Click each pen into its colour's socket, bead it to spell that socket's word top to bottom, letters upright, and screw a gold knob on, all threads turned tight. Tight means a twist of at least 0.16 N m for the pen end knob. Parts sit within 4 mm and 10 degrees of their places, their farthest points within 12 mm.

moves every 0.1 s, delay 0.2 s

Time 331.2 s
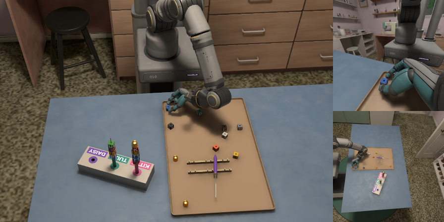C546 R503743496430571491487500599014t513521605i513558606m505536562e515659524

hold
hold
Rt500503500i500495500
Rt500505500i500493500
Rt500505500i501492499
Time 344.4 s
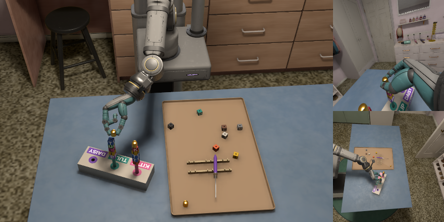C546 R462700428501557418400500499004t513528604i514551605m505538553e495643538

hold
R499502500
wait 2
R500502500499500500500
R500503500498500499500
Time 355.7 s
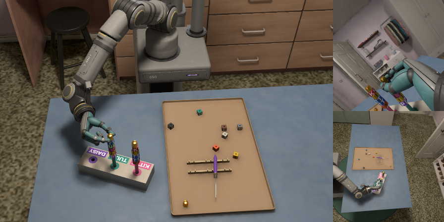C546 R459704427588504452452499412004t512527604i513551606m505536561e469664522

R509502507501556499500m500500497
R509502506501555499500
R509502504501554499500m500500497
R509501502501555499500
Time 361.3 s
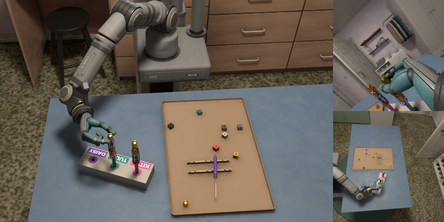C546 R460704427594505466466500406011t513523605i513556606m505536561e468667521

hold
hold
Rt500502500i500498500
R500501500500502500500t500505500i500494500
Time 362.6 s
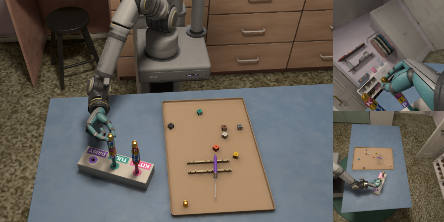C546 R460704427565503424424499435003t511528604i513550605m505536559e478653528

R508501502501555499500
R509502501500556499500m500500498
R509501500500555499500
R509502499500550499500
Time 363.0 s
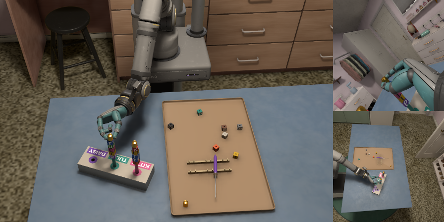C546 R460704427512504401401499488003t512529604i513551605m505536556e492649529

R507503499501540499500m500501498
R504503500501526499500
R501502501500509499500
R499501502500492500500t502505499i501494498
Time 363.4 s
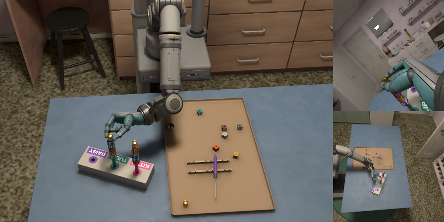C546 R461704427459505409409499541003t512529603i513551605m505537554e502658521

R496500502499474500500t500501500i500499500m500500501
R493500502499460500500t499499500i500501500
R492501502500451500500t500499500i500501500
R492503502501447500500t500498500i500502500
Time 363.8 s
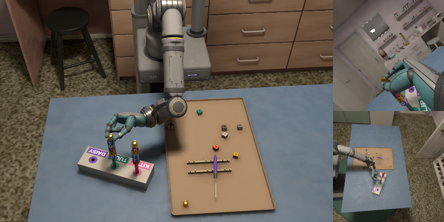C546 R461704428459505409409499541004t512528604i513552605m505537553e502658521

R492505502502446500500t500498500i500502500
R492506501503446499500
R492505500503445499500m500500502
R492504499502444500500t501498500i500501500
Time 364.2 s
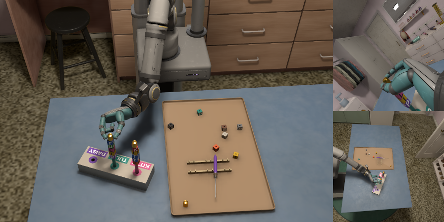C546 R461703427512503401401498488007t512526604i513554606m505537554e494650528

R492504497502442500500m500498504
R492505496502441500500t501499501i500498500m500500506
R493506497502447500500t500504501i500494500m500500506
R494506499502458501500i500495500
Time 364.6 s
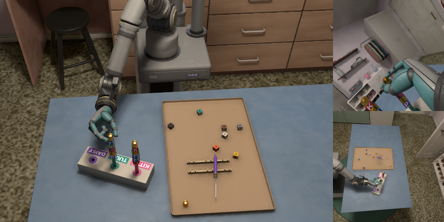C546 R460703427565504424424498435010t512524604i513556606m505537556e479653528

R497505501502476501500t500504499i500496499
R500503502501496501500t500503499
R502501503500518500500
R504500505499536500500t500502500
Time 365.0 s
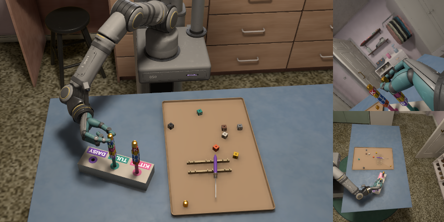C546 R460704427593505464464500407005t513527605i513552606m505537562e467667521

R505500506499548500500t501503499i501495499
R507501507500555500500t501508498i501492498m500500498e546453525
R508503507501556500500t502512496i502489496m500500497e550465519
R509503506502556499500e551477511
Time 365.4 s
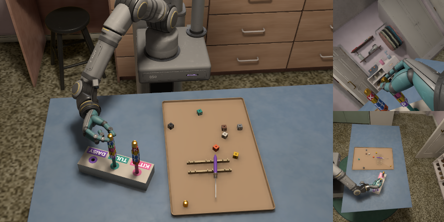C546 R460704427575504434434498425005t512527605i513551605m505537562e476654528

R508503505502554499500m500500497
R508503504501555499500
R508503502501555499500m500500497
R509503501500556499500
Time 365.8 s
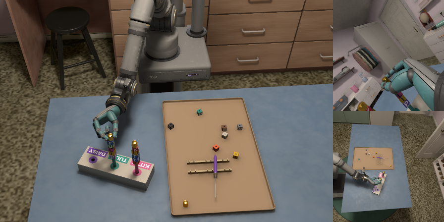C546 R460704427532504405405499468002t512529604i513551605m505537559e488649530

R509503501501554499500
R508504501501545499500t503510497m500500498
R507504501501532498500
R503503502501515499500
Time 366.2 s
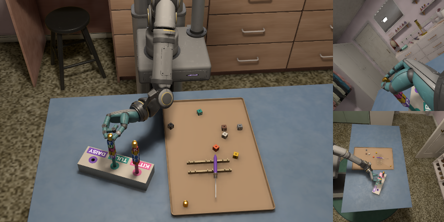C546 R461704427474503403403499526003t512529604i513551605m506537556e500655524

R500502502500499499500t501508498i501491498m500500498
R497501502500480500500t500503499i500497499m500500499
R495501502500465500500t499500500i500500499m500500501
R493501503500454500500t499499500i500501500
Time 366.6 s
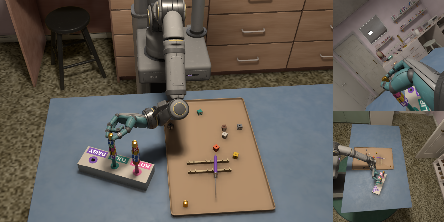C546 R461704427451505413413500549003t514529604i513551605m506537554e503661519

R492502504500448500500t500498500i500501500
R492504503502446499500t500498500i500501500
R492506502503445499500t500498500i500501500
R492506501503445499500
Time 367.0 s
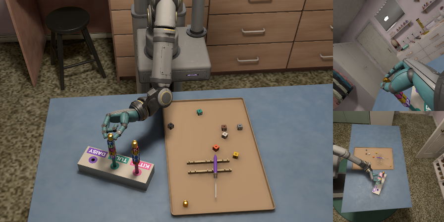C546 R461703427491503400400499509006t512527604i513553605m506537555e498652526

R492506500502444500500t500498500i500501500m500500502
R492506498502443500500t500498500i500502500
R492506497502441500500
R493507497503444500500m500500502
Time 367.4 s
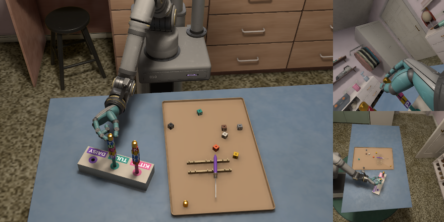C546 R460703427547503412412498453008t512525604i513554605m506537556e485650529

R494507499504453500500
R496507500503465501500m500500502
Rm500500502
R499503501501490500500
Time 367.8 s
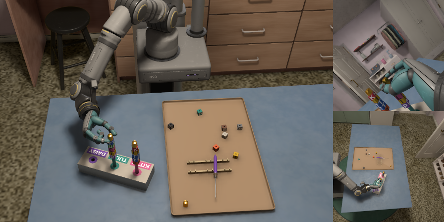C546 R460704426589504454454498411010t512524604i513556605m506537558e470663523

Rm500500502
hold
Rm500500502
Ri500499500
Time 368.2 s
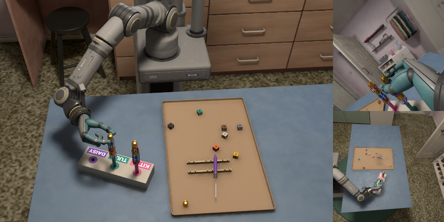C546 R460705427595505471471500404010t512523604i513556605m506537560e466671520

Rt500504500i500495500
R500501500500501500500
R500501500500506500500t500504500i500496500
R501501501500512500500i500496498
R502500503499525500500t501505498i501493497m500500498
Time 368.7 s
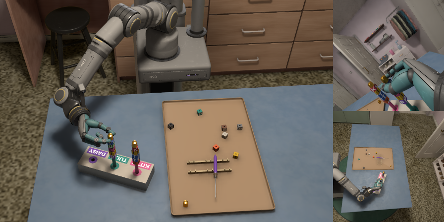C546 R460705427595505471471500404007t512526604i513553606m506537562e466671520

R504499505499539500500t501508497i501491497m500500497
R506499507500550500500e541446527
R507501508501555500500t502509497m500500497e548453525
R508503508501556500500i501492498
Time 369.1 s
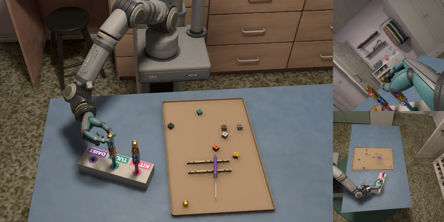C546 R460704426587504450450499413004t512527604i513551605m506537561e470662524

R508503507501555500500m500500497
R508503505501555499500t503508498i502491497
R508502503501555499500
R508503502501556499500m500500498
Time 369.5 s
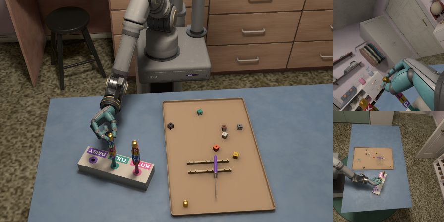C546 R460704427537504407407498463003t511529603i513551605m506537557e488649530

R508502501501555499500
R509503501501553499500
R508503501501543498500i501491497m500500498
R506504501500531499500
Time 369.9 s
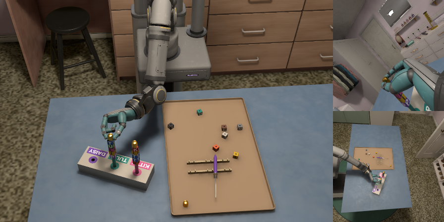C546 R461704427487504401401499513003t511529603i514551605m506537555e498652526

R503503502500514499500
R500502502499498500500t502506499i501493498m500501499
R497501502499479500500t500502499i500498499m500501500
R494500502499464501500t499500500i500501500m500500501
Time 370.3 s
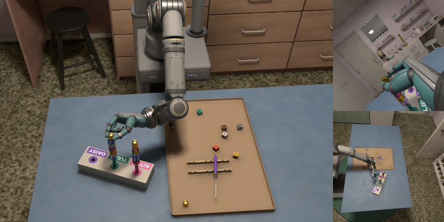C546 R461705428451506413413500549003t513529604i514551605m506537553e503661519

R493500502499453500500t499499500i500501500
R492501502500448500500t499498500i500501500
R491504502501446499500t500498500i500501500
R492506501502446500500
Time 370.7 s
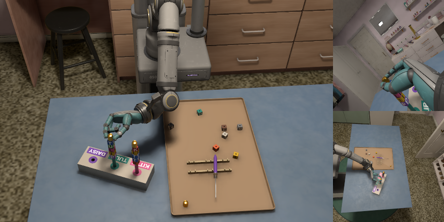C546 R461704427485503401401499515006t513527604i514554605m506537554e498652527

R492506500502445500500t500499500i500501500m500499502
R492505498502444500500t500498500m500499504
R491504497502442500500i499501500m499500505
R491505496502441500500t500498501m499500505
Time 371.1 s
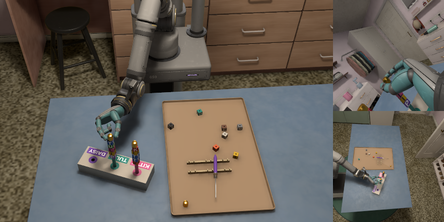C546 R461704427535503406406498465008t512526604i514555605m506537554e488650529

R492506497503444500500t501503501i500495500m500500505
R494507499503454500500
R496506501503469500500t500504499i500496499
R499504502502490500500t501508498i501493498m500500498
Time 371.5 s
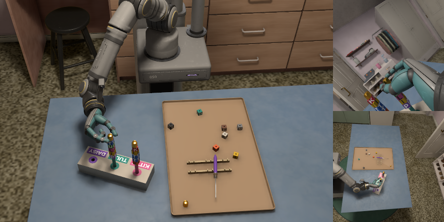C546 R460704426586504450450498414007t513525605i513553606m505536561e470663522

R501502503500511500500t500502500i500499500m499500500
R502501504499531500500t500501500i500498500
R504500506499545500500t500505498i501494498m500500499
R507501507500553500500t500509497i501490497m500500497
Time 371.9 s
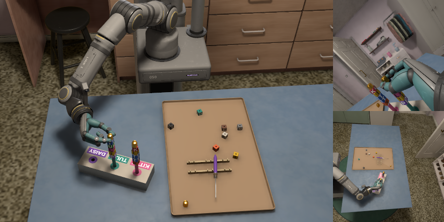C546 R460704427591505459459500409004t513527605i513552606m505536562e469663523

R508502508501556500500t501508497i501492497e549460521
R509503507502555500500t503510497i502491497m500500497
R508503505502554499500m500500497
R508503504501554499500i501490496
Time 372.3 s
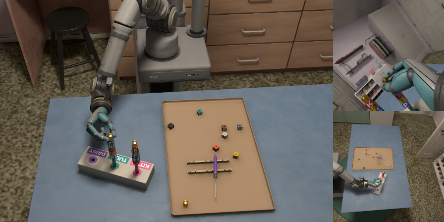C546 R460704427561503421421498439003t511528604i513550605m505536559e479652529

R509502502501555499500m500500497
R509502501501556499500
R509503500501555499500
R509504500501548499500m500500498
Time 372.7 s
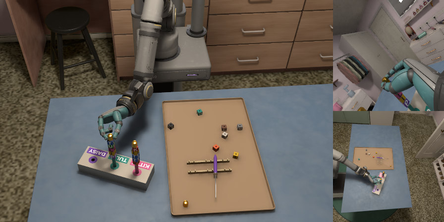C546 R460704427508504400400499492003t512528604i513551605m505537556e493650528

R507504500500536499500
R504503501500520499500
R502502501500504499500m500501499
R499501502500486500500t501504499i501495499
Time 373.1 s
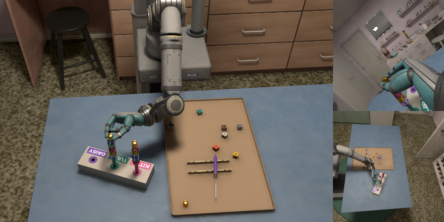C546 R461704427456505410410499544003t512528604i513551605m505537554e502659520

R496500502499470500500t499500500i500501500m500500501
R493500502499457500500t499499500m500499501
R492501502500449500500t499498500i500501500
R492503502501446500500t500497500i500501500
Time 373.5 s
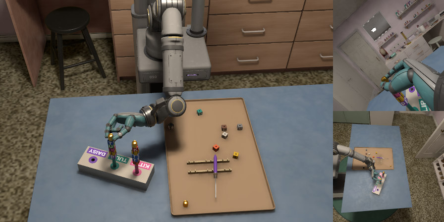C546 R461704427462505408408499538004t513528604i513552605m505537553e502658521

R492505502502446499500
R492506501502446499500t500498500
R492505499502445500500t500498500i500501500m500500502
R492505497502443500500
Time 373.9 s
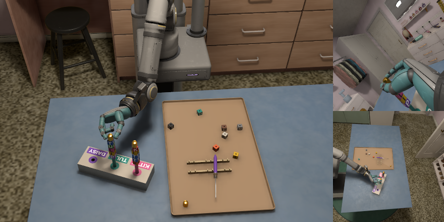C546 R461703427516503401401499484008t512525604i513554605m505536554e493650529

R492504496502442500500i500501500m500500505
R492505496502442500500i500501500
R493505498503450500500t501499500
R495506499502461501500m500500502
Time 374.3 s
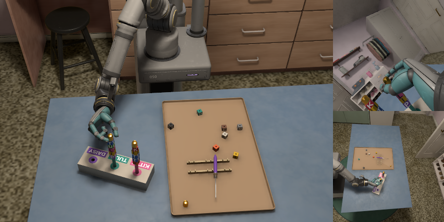C546 R461704426569504427427498431010t512524604i513555605m505536556e478654527

R498504500502476501500m500500502
R499503501501487500500m500500502
Rm500500502
R500501500
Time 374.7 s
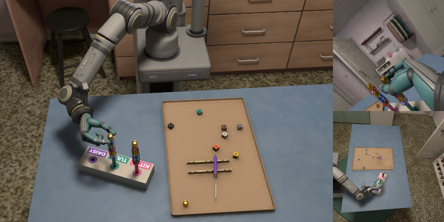C546 R460705427594505467466500406011t513523604i513556605m505536560e467669521

hold
hold
Rt500504500i500495500
R500501500500502500500
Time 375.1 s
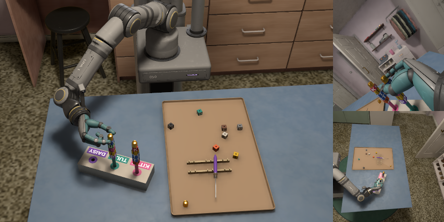C546 R460705427596505471471500404011t513523604i513556605m505536562e466671520

R500501501499508500500i500495500
R501500502499516500500t500499500i500498499
R503500504499530500500t500502499i501494498
R505499505500543500500t500506498i501491497m500500498
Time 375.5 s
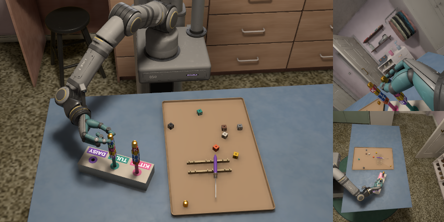C546 R460705427594505467467500406006t513526604i513553606m505536562e466670520

R507500507500552500500t501509498i502490497m500500497
R508502508501555500500e548457523
R509503507501555500500t502509498m500500497
R509502506501555500500i501491497
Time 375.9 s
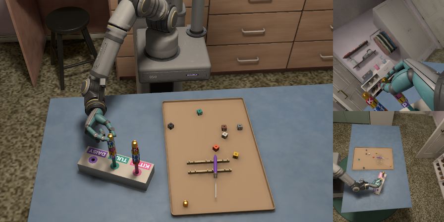C546 R460704427570504429429499430004t512527604i513550605m505536560e474656526

R509502504501555500500m500500497
R509501502501555499500t502507498
R509502501501555499500
R510502500500555499500t503507498m500500498
